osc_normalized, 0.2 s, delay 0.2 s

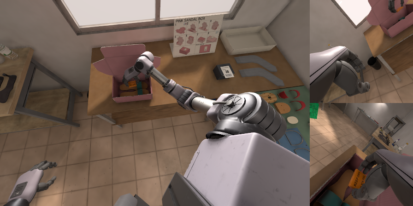R 556 -300 993, 6 7 -100, 67 74 9, 49, tips 15 13 124, 23 78 125, 5 78 125, -13 73 122, -34 73 109. L 509 297 1100, 15 -4 -99, -75 65 -14, 36, tips 15 -21 124, 23 -73 125, 5 -73 125, -13 -73 122, -34 -73 110. Base. Camera 191 -46 1676, 20 -30 -93, -83 -56 0

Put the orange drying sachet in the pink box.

[0.029, 0.029, -0.006, -0.004, 0.004, -0.021, 0.28, 0.000, 0.000, 0.000, 0.000, 0.000, 0.000, 0.000, 0.000, 0.000, 0.000, 0.000, 0.000, 0.000, 0.000, 0.000, 0.000, 0.000, 0.000, 0.000, 0.000, 0.000, 0.25, 0.000, 0.000, 0.000, 0.000, 0.000, 0.000, 0.000, 0.000, 0.000, 0.000, 0.000, 0.000, 0.000, 0.000, 0.000, 0.000, 0.000, 0.000]
